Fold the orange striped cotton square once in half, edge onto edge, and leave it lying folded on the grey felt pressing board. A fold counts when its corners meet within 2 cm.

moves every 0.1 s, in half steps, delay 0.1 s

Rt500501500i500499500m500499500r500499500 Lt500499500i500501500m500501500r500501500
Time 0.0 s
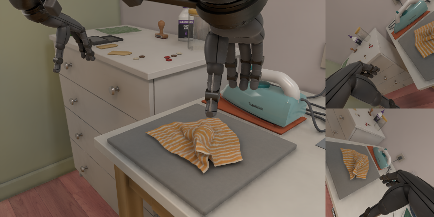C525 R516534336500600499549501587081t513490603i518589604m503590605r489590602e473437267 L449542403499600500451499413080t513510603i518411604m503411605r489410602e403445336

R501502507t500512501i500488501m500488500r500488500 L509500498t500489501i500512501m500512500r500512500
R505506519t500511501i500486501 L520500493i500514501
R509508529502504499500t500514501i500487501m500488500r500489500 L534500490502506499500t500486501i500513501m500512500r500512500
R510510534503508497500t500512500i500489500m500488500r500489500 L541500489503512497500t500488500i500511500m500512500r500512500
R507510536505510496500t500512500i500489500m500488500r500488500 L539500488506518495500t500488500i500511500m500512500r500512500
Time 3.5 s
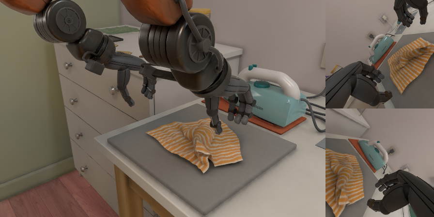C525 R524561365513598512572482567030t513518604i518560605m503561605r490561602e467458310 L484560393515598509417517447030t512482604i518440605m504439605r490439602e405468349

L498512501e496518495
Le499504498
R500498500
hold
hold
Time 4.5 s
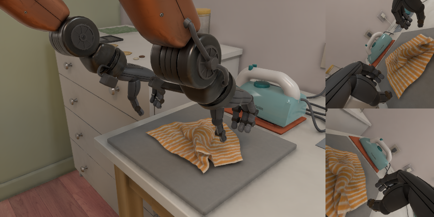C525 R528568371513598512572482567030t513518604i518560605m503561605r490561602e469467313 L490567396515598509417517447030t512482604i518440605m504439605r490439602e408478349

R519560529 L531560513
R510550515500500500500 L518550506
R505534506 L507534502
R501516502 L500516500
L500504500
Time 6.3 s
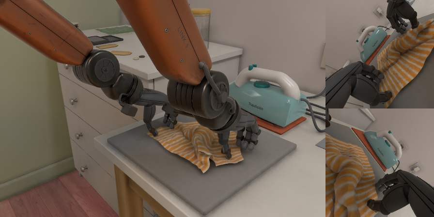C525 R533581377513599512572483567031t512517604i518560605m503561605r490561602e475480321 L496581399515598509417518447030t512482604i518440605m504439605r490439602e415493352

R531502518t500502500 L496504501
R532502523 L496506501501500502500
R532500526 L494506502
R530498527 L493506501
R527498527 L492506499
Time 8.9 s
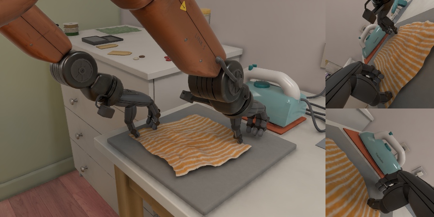C525 R542581391513598512572482567032t513518604i518562605m503562605r490563602e477491327 L486581398515598510417518447033t512483604i518438605m503438605r490437602e410486355

R484458487495498504500t500486499 L500460500497510505500t500514499
R468438477492496509500t499500500 L503440503495518512500t501500500
R451440463489496512500t500506500 L505442503492524515500t501493500
R436454454486496512500t500508500 L507454502492526515500t501491500
R425470448488496510500t500505500 L505470506493522514500t500494500
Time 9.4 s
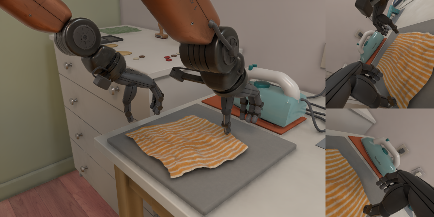C525 R533569384506600505571492569048t513507604i518567605m503568605r489568602e473478322 L486569398506600503409507459049t513494604i518433605m503432605r490432602e405481358

R424480443491496508500 L505478503495516509500
R424488443 L507488502497510505500
R429494450498498504500 L506494501t500499500
R443496459 L504498502
R460498471
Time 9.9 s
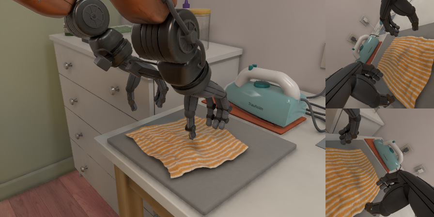C525 R513565370501600500570499572045t513511604i518567605m503568605r490568602e462463314 L488565399500600500405500468044t513489604i518433605m503432605r490432602e403483362

R477500485
hold
hold
hold
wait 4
R507508505 L508508504
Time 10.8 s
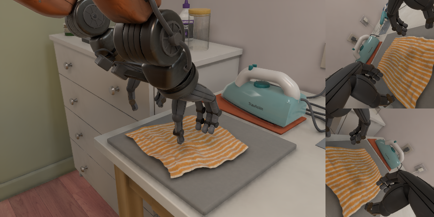C525 R509565367500600500570500572045t513511604i518567605m503568605r490568602e459460313 L488565399500600500405500468044t513489604i518433605m503432605r490432602e403484362

R515518508500502500500 L519518507
R524532514500506500500 L529532510500496500500
R527544517502508499500 L533540512502492499500
R526550515502510499500 L532548510502492499500
R520550512502510499500 L525550508502492499500
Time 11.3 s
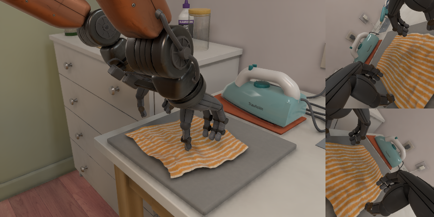C525 R514572370500600500572500569045t513511604i518567605m503568605r490568602e462466318 L493571401501600500406501466044t513489604i518433605m503432605r490432602e408492362

R511542507 L515540506
R504530502500502500500 L507528502
R501514502 L500514500
L500504500
hold
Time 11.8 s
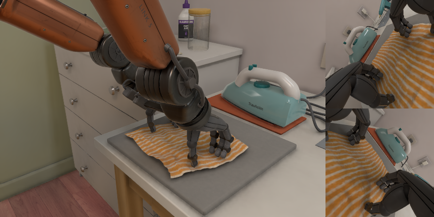C525 R517581372501600500575499566045t513511604i518567605m503568605r490568602e465473324 L497581402501600501407501462044t513489604i518433605m503432605r490432602e412501362

hold
L499500498
R499502498 L499502498500498500500
R499506498 L500504500
R499508498 L500508500
R500508500 L500508500
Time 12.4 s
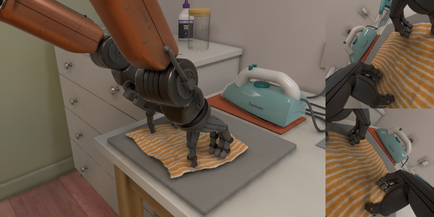C525 R517582372501600501575499566045t513511604i518567605m503568605r490568602e465473324 L497582402501600501408501462044t513489604i518433605m503432605r490432602e413502361

L500510500
hold
R500508497t500501500
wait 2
Lt500498500
hold
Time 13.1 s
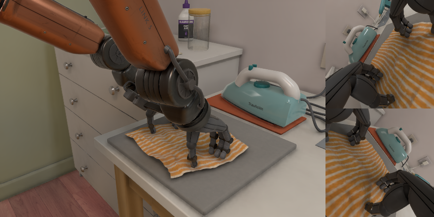C525 R517582371500600500575499566044t513511604i518567605m503568605r490568602e465474324 L497582402501600501408501461045t513490604i518433605m503432605r490432602e413503361

Rt500501501 L498510501498500501500
Rt500505500i500495500m500495500r500495500 Lt500494500i500505500m500505500r500505500
hold
Rm500495500r500495500 Lr500505500
Rt500505500i500496500m500495500r500495500 L500510500t500499500i500504500m500505500r500505500
Ri500496500m500495500r500495500 Li500504500m500505500r500505500
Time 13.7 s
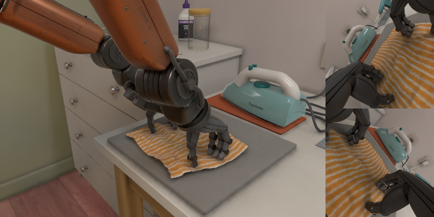C525 R516582371500600500575499566038t513512604i518563605m503563605r490564602e465474324 L497582402500600500408500461039t513489604i518437605m503436605r490437602e413503361

Ri500496500m500495500r500494500 Li500504500m500505500r500505500
Rt500501500i500496500m500495500r500494500 Li500504500m500505500r500505500
Ri500496500m500495500r500494500 Lt500499500i500504500m500505500r500505500
Ri500496500m500495500r500494500 Li500504500m500505500r500505500
Rt500501500i500496500m500495500r500494500 Li500504500m500505500r500505500
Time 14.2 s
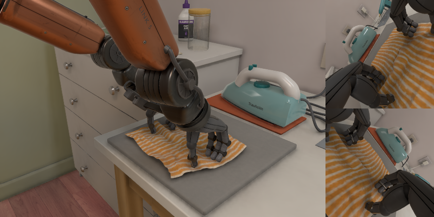C525 R516582371500600500575499566032t513512604i518557605m503556605r490555602e465474324 L497582402501600500408501461034t513489604i518443605m504442605r490444602e413503361

Ri500496500m500495500r500494500 Li500504500m500505500r500505500
Ri500496500m500495500r500494500 Li500504500m500505500r500506500
Ri500496500m500495500r500494500 Li500504500m500505500r500506500
Ri500496500m500495500r500494500 Li500504500m500505500r500506500
Ri500496500m500495500r500494499 L497512500i500504500m500505500r500506500
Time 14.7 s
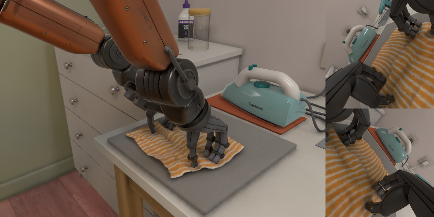C525 R517582372501600501575499566026t513511604i518551605m503549605r489546603e465474324 L497582402501600500408501461028t513490604i518449605m504448605r490452602e413503361

Ri500496500m500494500r500494499 Li500505500m500505500r500506500
Ri500496500m500494500 L497510500i500505500m500505500r500506500
Ri500495500m500494500 Li500505500m500505500
Ri500495500m500495500 Lt500499500i500506500m500505500
Ri500495500m500499500 L497512500i500506499m500505500
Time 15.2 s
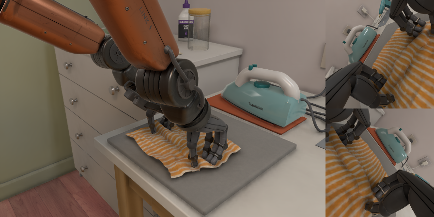C525 R517582372501600501575499566020t513511605i518545605m503541606r489539602e465474324 L498582402501600500408501461022t513489604i518455606m504454605r489461603e413503361

Ri500495499 Li500506498m500500499
Rt500514499m500498499 Lt501482498i499507497m500503498
Rt502526495i499491496m501494497 Lt502470494i499511495m500506497
Rt503537489i498485492m501490495 Lt503462488i498514493m501509496
Rt504534487i498484491m501491495 Lt503469488i499513493m501509497
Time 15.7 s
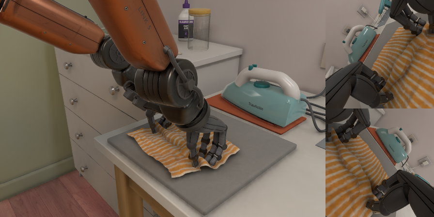C525 R516582371501600500575499566005t513520604i518537604m504538604r489538602e465474324 L497582402500600500408500461004t513480604i517465602m503460604r489462603e413503361

L500508500t503471488i499514492m500507498
Rt503527488 Lt503470487m500506498
Rt503528487i498484490 Lt504469487m501506498
Lm500506497
Lt504469486
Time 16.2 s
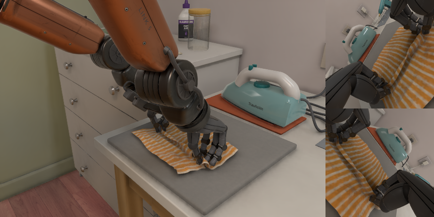C525 R516582371501600500575499566000t513527603i517537604m504535603r489538602e465474324 L497582402500600500408500461000t513475604i517465603m504466603r489462603e413503361

R500496500498500501500 L500498500t503468486
R497482500 L497484497500500503500
R493458495498498504500 L492460494498498504500
R489438491497496505500 L484438487497496505500
R483430486495494507500 L478430480495494507500
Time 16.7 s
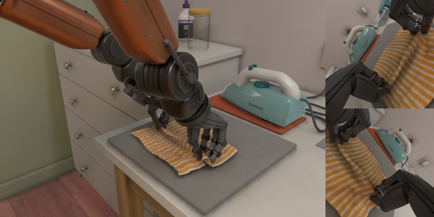C525 R516578371499600499575501566000t513528603i517538604m504535603r489538602e464471322 L496578402498600499408498461000t513474604i517463604m504465604r489462603e412499361

R479432481495492507500 L468432474495492507500
R470440476495490507500 L459440469495490507500
R460448468494490508500 L450448461495490507500
R455462467495490507500 L444464458495490507500
R453476469497490505500 L443476459495490507500
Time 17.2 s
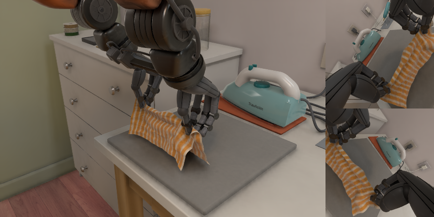C525 R509561365493600495569509571000t513528603i517538604m504535603r489538602e460458309 L487562394493600495412491454000t513474604i517463604m504465604r489462603e407480353

R461488472497492505500 L453486466497492505500
R473494481497494503500 L468492477498494504500
R485498489 L483496488
R495498497498498501500
L499500498498500501500
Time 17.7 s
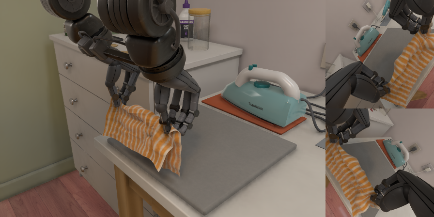C525 R500558359490599492564513576000t513529603i517538604m504535603r489538602e457453302 L476558386490599492415487449000t513474604i517463604m504465604r489462603e402469347

hold
hold
hold
hold
hold
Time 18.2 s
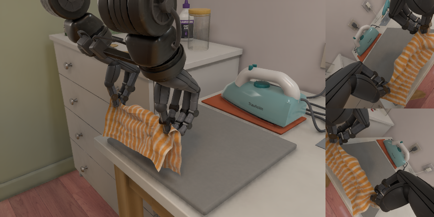C525 R500558359490599491564513576000t513529603i517538604m504535603r489538602e457453302 L476558386489599491415486449000t513474604i517463604m504465604r489462603e402469347

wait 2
R500502500 L501500502
R505510506502502499500 L509506508502500499500
R514518514 L517516514503500497500
R525528524503500497500 L525528524502500496500
R534536529 L533536530502500496500
R537542532503500497500 L537542532503500497500
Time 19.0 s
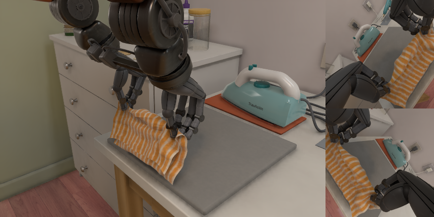C525 R504563362491599492564512576000t513529603i517538604m504535603r489538602e460456305 L480562390491599492415489449000t513474604i517463604m504465604r489462603e404473349

R537544532505500496500 L538544530503500497500
R538544530 L538544530502500496500
R540542532503500497500 L538542533502500496500
R538538533 L538540533
R536534530t503526489i497483491 L536534530t503470487
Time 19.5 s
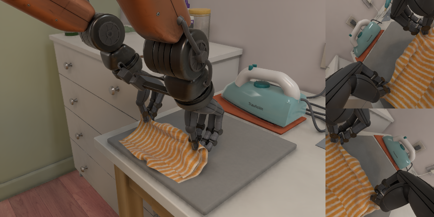C525 R514574371493600495565508576000t513529603i517538604m504535603r489538602e470468314 L491574399494600494415492448000t513474604i517463604m504465604r489462603e412489355

R529526523t502518493i499492496m500501499r499505501 L528526524t502478491i499508495m500499498r499494500
R520518517t500502500i500511502m500513502r499512501 L520518517t500495498i500491501m499488501r499485501
R509508508t500491501i500522502m500521502r499518501 L511508507t499508501i500479502m499477502r499481501
Rt501488501i501522500m500523501r500517500 L503502503t499511501m499478502r500482500
Rm500515500r501511499 Lt499512501i501483500m500486500r501491499
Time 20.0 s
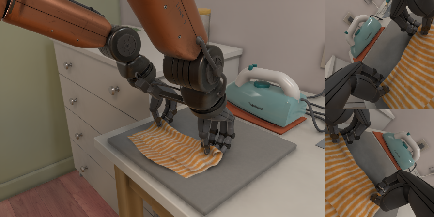C525 R520580376493600495565508576012t513526604i517551606m503550605r488552603e475476318 L497579404494600494415492448012t513474604i517450605m503449605r488446603e415504358

Rt500494501i500506500r501506499 Lt500505500i500493499m500494499r501495499
Rr501503500 Lt501500500i500499500m500499500r501500499
R500498500t500490500i500510500m500510500r500511500 L500496500t500510500i500490500m500489500r500490500
R500494500i500510500r500511500 L500494500r500489500
R503484503499500498500 L501484502
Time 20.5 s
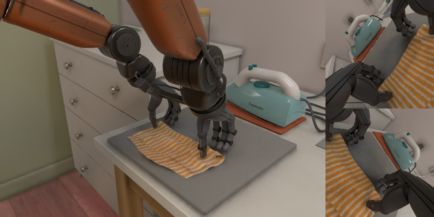C525 R520579376493600495565508576040t513513605i517565605m503565605r489565602e475476318 L496579404494600494415492448038t513485605i518435606m503435605r489436602e415504358

R507472505 L504472505m500497500
R503452500 L498452501
R497432490 L489434496
R477424472 L471424480501500502500
R460430458498500501500 L452430467500500503500
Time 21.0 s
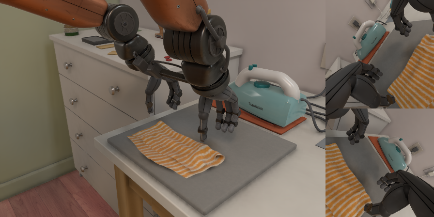C525 R520568375494600495565508576050t513508604i517571605m503570605r489571602e472470315 L495568404494600494415492448049t512491604i518429605m503429605r489429602e414498358

R446442448497500503500 L440442456497500503500
R441454442495500504500 L433454451495500504500
R441468442 L433468451
R444476445498500504500 L438476453498500504500
R457484458 L449486464498500504500
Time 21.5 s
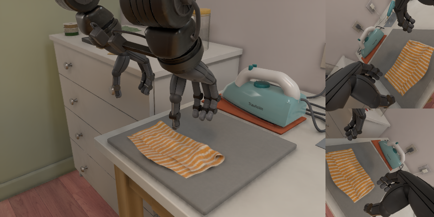C525 R505555361492599493565511576050t513508604i517571605m503570605r489571602e460455302 L479555392492599493415489449049t512491604i518429605m503429605r489429602e403472351

R471490472497500503500 L467492476
R484496487 L483496488498500501500
R493500495 L495498497
R499500498
hold
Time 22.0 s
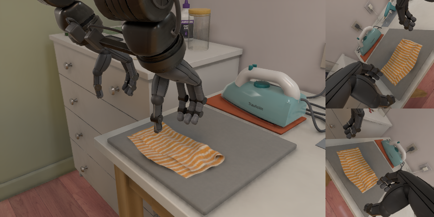C525 R500553355490599491564513575050t513508604i517571605m503570605r489571602e456450297 L472553387490599492415487449049t512491604i518429605m503429605r489429602e397465347

R501500502t500501500i500499500m500499500r500499500 L500500500i500501500m500501500r500501500
R505508509 L508508506
R514518520 L520518512
R527534535505500496500 L535534520502502496500t500499500
R533546546509498492500 L546546524505504491500
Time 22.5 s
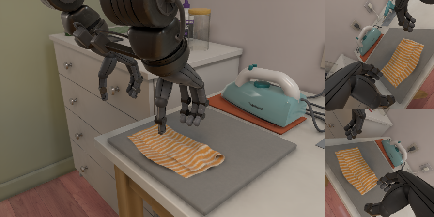C525 R502556358491599492564512575048t513509604i517570605m503570605r489570602e457452299 L475556389490599492415488449049t512492604i518430605m503430605r489430602e399467348

R534554550515498487500 L549556527512506483500
R533560548522498479500 L546560527516510476500
R526566541523498478500 L539566525517510473500
R520568533522500479500 L532568520515510474500
R514558523515500487500 L522560510510506484500
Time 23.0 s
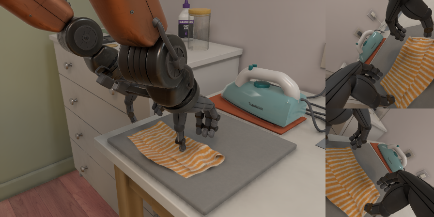C525 R511572371506600508564490577048t513509604i517570605m503570605r489570602e465464313 L488572396509600503411509455048t512491604i518430605m503430605r489430602e406481356

R506542510 L509544505505502493500
R503522503 L503522500
R500508500 L500508500
hold
hold
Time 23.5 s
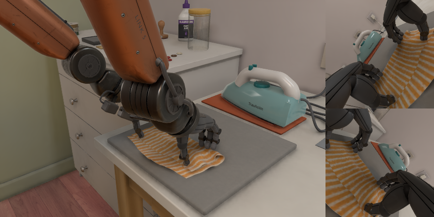C525 R512580374510599512563484576048t513509604i517570605m503570605r489570602e468472321 L490580397514599507411515457048t512491604i518430605m503430605r489430602e408489360

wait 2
R500500500
R500502500 L500500500
L500502500
R500502500
R499504498 L500504500
R496504498 L497504497
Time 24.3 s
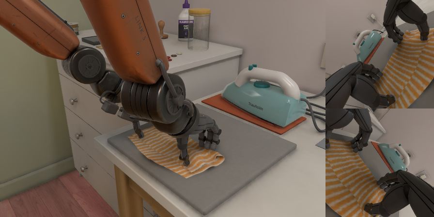C525 R512580374510599512563484576048t513509604i517570605m503570605r489570602e468472321 L490580397514599507411515457048t512491604i518430605m503430605r489430602e408489360

R493504495 L493504495
R491504492 L492504494
R489504491t500498501 L491504492t501502500
R489504491t500496501 L491504492t501504501
R489504491t500495501 L491504492t501505501
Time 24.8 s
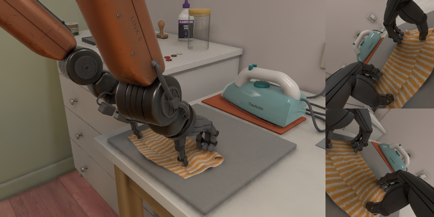C525 R511581372510599512563484576044t512513604i517570605m503570605r489570602e468472321 L489581396514599507411515457045t512488604i518430605m503430605r489430602e408488360

R489504491t500493500 L492504494
R492506494t500492500 L495506494t501507500
R495506497t501491500 L496506495t501507500
Lt502508500
Rt501491500
Rt501491500 Lt502508500
